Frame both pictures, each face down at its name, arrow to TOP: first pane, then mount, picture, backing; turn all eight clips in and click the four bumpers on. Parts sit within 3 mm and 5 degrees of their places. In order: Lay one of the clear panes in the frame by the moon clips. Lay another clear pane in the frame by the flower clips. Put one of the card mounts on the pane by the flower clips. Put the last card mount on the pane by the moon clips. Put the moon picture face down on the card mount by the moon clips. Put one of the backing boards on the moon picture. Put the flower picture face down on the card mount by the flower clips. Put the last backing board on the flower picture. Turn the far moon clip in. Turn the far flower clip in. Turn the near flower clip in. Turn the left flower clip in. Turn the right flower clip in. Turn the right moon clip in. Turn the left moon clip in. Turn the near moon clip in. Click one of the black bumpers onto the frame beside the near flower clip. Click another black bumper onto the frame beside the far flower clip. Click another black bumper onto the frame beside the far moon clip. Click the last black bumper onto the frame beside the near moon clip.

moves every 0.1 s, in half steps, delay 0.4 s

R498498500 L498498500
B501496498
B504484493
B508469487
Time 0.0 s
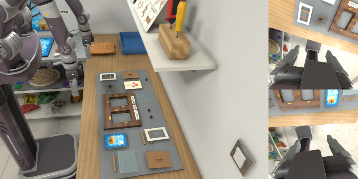C538 R430661442499600500528501404094e404539442 L430662531500600500528500404094e390547532

B511456481
B513448477
B514444476
B513447478
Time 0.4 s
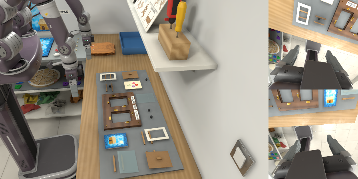C538 R431660439499600500527500404094e405539440 L432662528500600500527500404094e392547529

B510456481
B507469486
B504484493
hold
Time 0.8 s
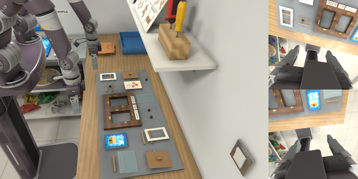C538 R441661411499600501521501402094e413539417 L448662499499600501520501402094e405547507

hold
hold
hold
hold
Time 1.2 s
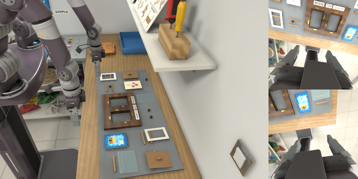C538 R443661398499600501517501402094e417539402 L453661486500600501517501401094e413547492

hold
hold
hold
R516516503500516500500
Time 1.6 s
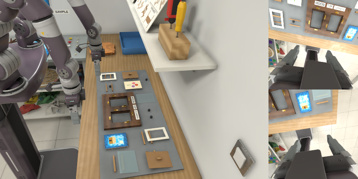C538 R443661399499600500518501402094e417539402 L453662487500600500517500401094e413547492

R538538498498534500500
R558556496498550500500
R570564495498560498500
R574570495498564498500
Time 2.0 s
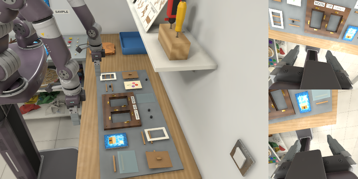C538 R443661398499600501516501401094e417539401 L453661486500600501517501401094e413547492

R574570495498566498500
R574570495498566498500
R574572495498566500500
R576572495496566500500
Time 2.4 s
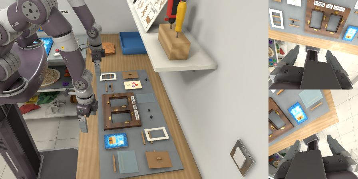C538 R459676397498600499473499404094e434553400 L453662486500600501517501401094e413547492

R576572495496564498500
R576572495498564498500
R572572495498564498500
R568568495498562498500
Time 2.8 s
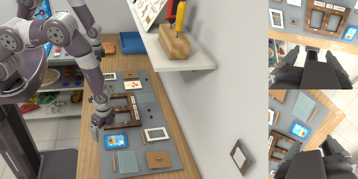C538 R474691396496600498431496427094e447571400 L453661486500600501517501401094e413547492

R560564497498554498500
R540554498498536498500
R520542499498518498500
R508522500
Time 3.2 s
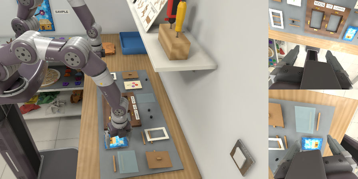C538 R488705395494600498408494461094e453586399 L453662486500600501517501401094e413547492

R500508500
R498500500500500498500
hold
hold
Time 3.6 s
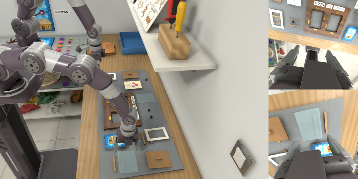C538 R496716395493600499402493482094e456603399 L453662486500600501517501401094e413547492

hold
hold
R496494502
hold
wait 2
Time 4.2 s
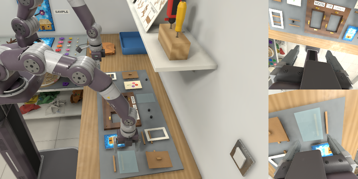C538 R496717395494600499402494483094e456605399 L453662486500600501517501401094e413547492

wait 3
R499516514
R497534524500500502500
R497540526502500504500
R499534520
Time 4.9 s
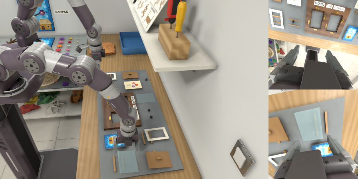C538 R496716395494600499402494482094e456604399 L453662486500600501517501401094e413547492

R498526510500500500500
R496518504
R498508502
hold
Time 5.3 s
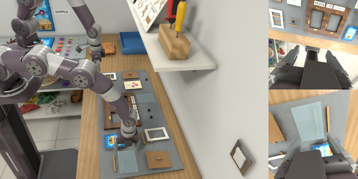C538 R496722399492600499402492482094e456611401 L453662486500600501517501401094e413547492

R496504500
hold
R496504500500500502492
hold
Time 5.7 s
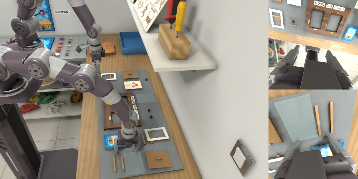C538 R496726400493600499402493483094e456615402 L453661486500600501517501401094e413547492

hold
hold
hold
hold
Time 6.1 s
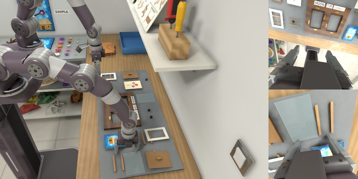C538 R496726400493600499402493483086e456615402 L453662487500600500517501401094e413547492

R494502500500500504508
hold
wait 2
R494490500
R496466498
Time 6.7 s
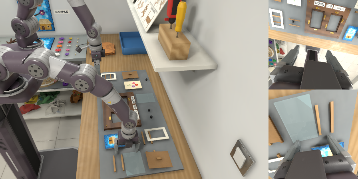C538 R496726400493600499402493483094e456615402 L453661486500600500517501401094e413547492

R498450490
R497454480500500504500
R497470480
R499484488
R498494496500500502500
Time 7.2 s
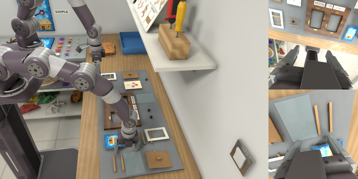C538 R496722400492600499402492483094e456609402 L453662486500600501517501401094e413547492

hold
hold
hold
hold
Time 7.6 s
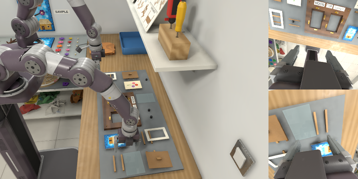C538 R496717396491600499402491482094e456607400 L453661486500600501517501401094e413547492

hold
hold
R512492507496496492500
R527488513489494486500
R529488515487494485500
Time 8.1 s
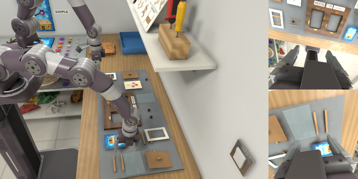C538 R496717396490599499402490482094e456607400 L453661486500600501517501401094e413547492

R525494513489496486500
R514498509494498490500
hold
R500498500
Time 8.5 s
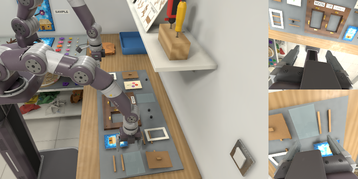C538 R500716398497600494402496480094e457605403 L453662486500600501517501401094e413547492

hold
hold
hold
hold
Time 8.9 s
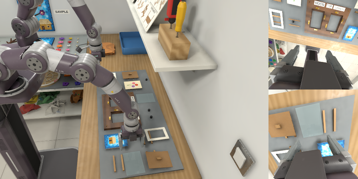C538 R502716399501600491402499479094e457605405 L453662486500600501517501401094e413547492

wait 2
R501506484494498498474
R505514468488498497500
R506518458486500497500
R508518456486500497500
R508520456484500497500
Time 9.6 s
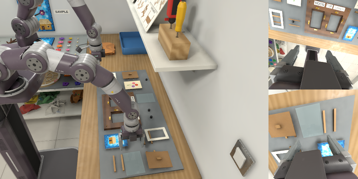C538 R503716398502599489402499478088e457606404 L453661486500600500517501401094e413547492

R508520458484500495500
R505518468488500497500
R501516482
R500514494496500498500
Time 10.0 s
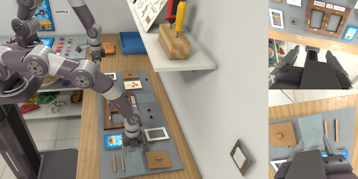C538 R505720390503598481402499478068e456611403 L453662486500600501517501401094e413547492

R498512500
R500506502
hold
R502500502
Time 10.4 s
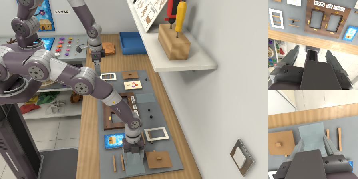C538 R506725384505596474402499478068e456618401 L453661486500600501517501401094e413547492

R506500504
R510500504
R508498504
R504498504
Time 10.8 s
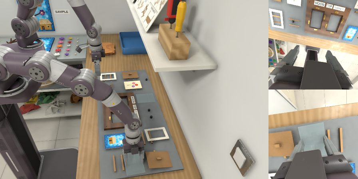C538 R506726384505596473402499478068e455620402 L453661486500600500517501401094e413547492

R500496504502500500526
R496476510506500502500
R493456520514500501500
R490450538524500503500
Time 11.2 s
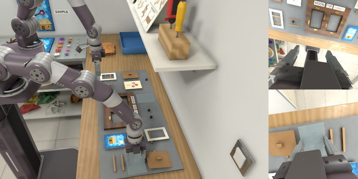C538 R508726384505596473402499478068e455622402 L453662486500600501517501401094e413547492

R486458551530500507500
R486476547528500507500
R489494534524500505500
R495502520
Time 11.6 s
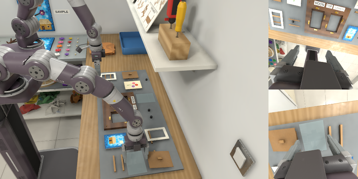C538 R508721387505598480402500478094e456617402 L453662486500600501517501401094e413547492

R496500508506500502500
R496498504
hold
hold
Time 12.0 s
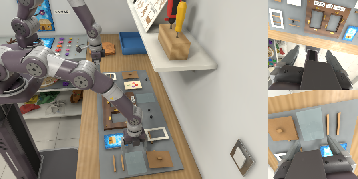C538 R506717396501600499402500478094e457610400 L453662486500600501517501401094e413547492

hold
hold
hold
hold
R494516510502500500500
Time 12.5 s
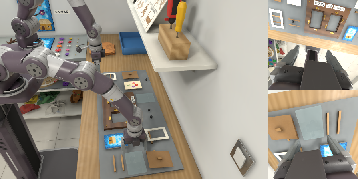C538 R506718396500600500402500478094e457611400 L453662486500600501517501401094e413547492

R493534518
R493540518
R497532514502502500500
R496524508
R496518502500500500500
hold
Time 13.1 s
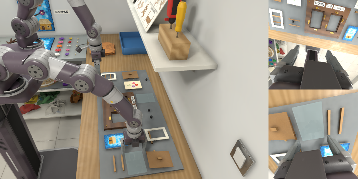C538 R505722398500600500402500478094e456614401 L453661486500600501517501401094e413547492

hold
hold
hold
hold
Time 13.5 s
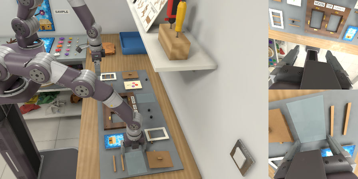C538 R505727400499600501402500479094e455621402 L453661486500600501517501401094e413547492

R496500500500500500492
hold
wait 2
R498500500500500500494
hold
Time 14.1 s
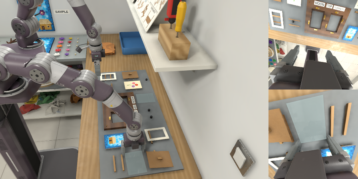C538 R505727400499600501402500479089e455621402 L453661486500600500517501401094e413547492

hold
R496476504 L513520527500500498500
R492454510500496500500 L526542557502500494500
R486448537502482500500 L535556577502500492500
R471458565504470502500 L538560584502500492500
R463466582504462502500 L538562586502500490500
R462470586504458502500 L538562586502500490500
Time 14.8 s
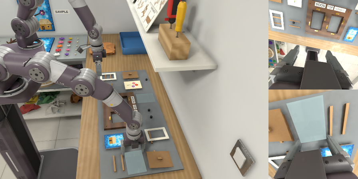C538 R505723400500600501403500478089e456616402 L456666492501600501517501401094e416550495

R462474588504458502500 L540562584502500490500
R462476586504458502500 L540564584502500490500
R462478586504458502500 L540564584504500490500
R462480588506458504500 L540564584504500490500
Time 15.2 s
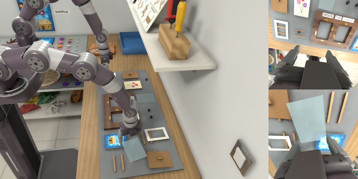C538 R498716415499600503411500454089e456603410 L464679509507600501517500401094e425561505

R462482588506458504500 L540564582504500490500
R460484586504460504500 L535564579502500490500
R461484584504460502500 L524556555
R459486584504458502500 L511546530502498496500
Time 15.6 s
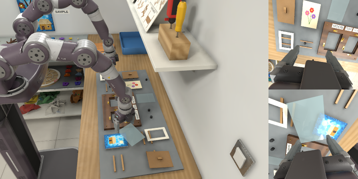C538 R490712433497600505429501430089e454597422 L473693526512599502517500401094e431575516

R461488584504458502500 L505526512
R461490584504458504500 L500508504502500498500
R461490584504458504500 L500500500
R461492584504458504500
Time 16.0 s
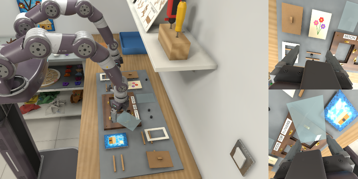C538 R483710449494600506449502414089e451594430 L479704538516599502517499401094e433587524

R461494584504460504500
R461496582504460504500
R463498580504460502500
R465502574504462502500
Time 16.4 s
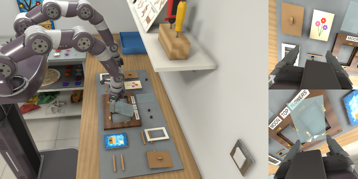C538 R475708466489599505478503402089e447594442 L479706539517599503517500401094e434591525

R474514551502474502500
R485522529502486502500
R494518510
R498508500502498500500
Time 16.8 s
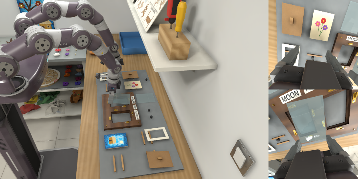C538 R467708484486599504507505400089e441597452 L479707539517599503517500401094e434591524

R500500498
hold
hold
hold
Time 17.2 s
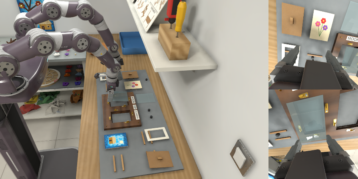C538 R465712490484599503517506402089e439603457 L479707539517599503517500401094e434591524

hold
R500498494 L496496496
hold
L498496496
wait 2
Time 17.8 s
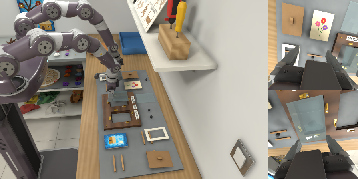C538 R465712490484599503517506402089e439603457 L479707539517599503517500401094e434590524

R498498498
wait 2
R496518498502500498500
R492536498
R494536496
R500522496500500498500
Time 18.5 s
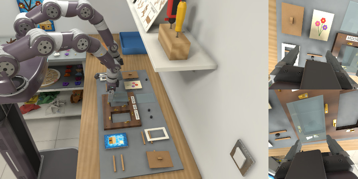C538 R465712489484599503517506402089e439603457 L479706539517599503517500401094e434590524

R500512494
R500510494
R502508494498500498500
R502508496
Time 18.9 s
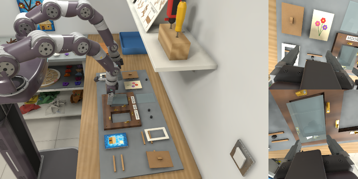C538 R464717489485599504517507402089e438608457 L479706539517599503517500401094e434590524

R502506498494500498500
R502508498494500498500
R502504500496500498500
R498500498498500498510
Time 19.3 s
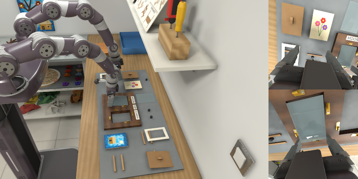C538 R465720488486599503517505402089e438611457 L479706539517599503517500401094e434590524

hold
hold
hold
hold
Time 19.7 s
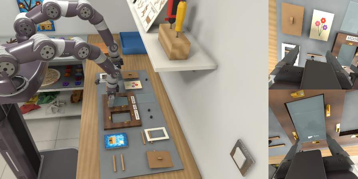C538 R465722488486599499517502402089e438614457 L479706539517599503517500401094e434590524

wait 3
R500474494 L519500477502500496500
R503448486 L542502454502500492500
R514438457502500496500 L557504438501502488500
R525442427502500492500 L563506431501502486500
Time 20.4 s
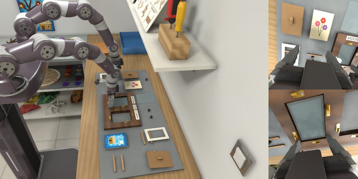C538 R465722488487599499517501402094e438613458 L479706539517599503517500401094e434590524

R530448411502500490500 L569506427503502486500
R532454405499500488500 L571508427503502486500
R534462402499500488500 L569510427501502486500
R536468400499500488500 L569508427501502484500
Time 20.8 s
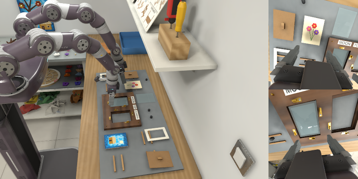C538 R469711481491600500518502402094e440599454 L490708528524597504516500401094e437594516

R536480398499500488500e526468441 L567510429501502484500e507530472
R534492404499500488500 L561512435501500486500e506558460
R525512431500500492500 L540522454502500490500e491568470
R512524461500500494500e511514482 L519526475e491558484
